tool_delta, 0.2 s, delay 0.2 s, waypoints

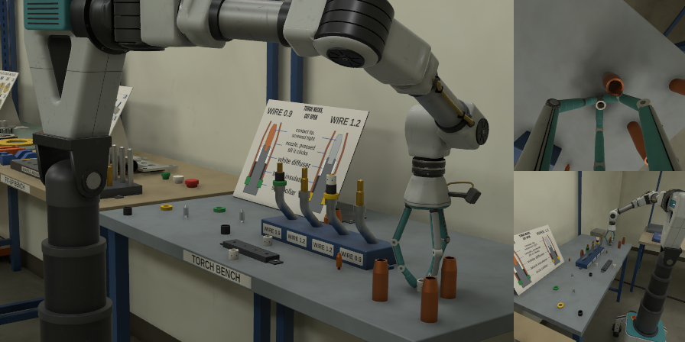R 312 465 1519, 0 100 0, -76 0 -65, 14, tips 0 -11 198, 13 7 199, -13 8 200. Base. Camera 482, 0 17 99, 100 -1 0

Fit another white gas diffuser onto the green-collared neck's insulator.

R500500492500500500486t500512496i483491493m518489492
